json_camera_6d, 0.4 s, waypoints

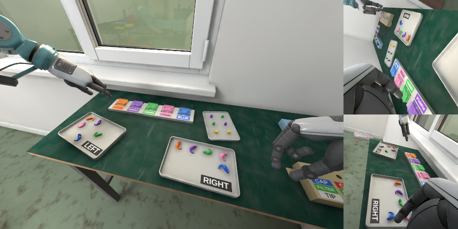R 224 103 234, -25 86 44, -71 -48 52, 5, tips 15 32 125, 15 62 125, 6 43 74. L -254 -72 425, 10 37 92, -97 -15 17, 40, tips 15 -9 124, 15 -84 126, 6 -43 74. Base. Camera 357, 0 -74 -67
{"right": {"position": [0.224, 0.103, 0.234], "rotation": [-0.661, 0.182, -0.728, -0.707, -0.476, 0.523], "gripper": 0.005, "thumb": [0.015, 0.032, 0.125], "index": [0.015, 0.062, 0.125], "middle": [0.006, 0.043, 0.074]}, "left": {"position": [-0.254, -0.072, 0.425], "rotation": [-0.202, 0.917, -0.343, -0.974, -0.153, 0.166], "gripper": 0.040, "thumb": [0.015, -0.009, 0.124], "index": [0.015, -0.084, 0.126], "middle": [0.006, -0.043, 0.074]}, "base": [0.000, 0.000, 0.000]}

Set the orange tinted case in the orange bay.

{"done": true}
